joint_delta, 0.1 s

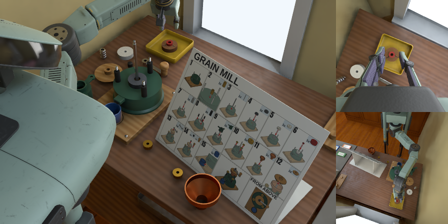R joints -39 98 85 65 100 79 141, 957 90 113, 40 8 -91, 21 -98 0, 36. Torso joints 612. Base. Camera -173 -460 1004, 61 30 -73, 44 -90 -1

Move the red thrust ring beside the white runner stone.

R553506498391458554564500 B500500500
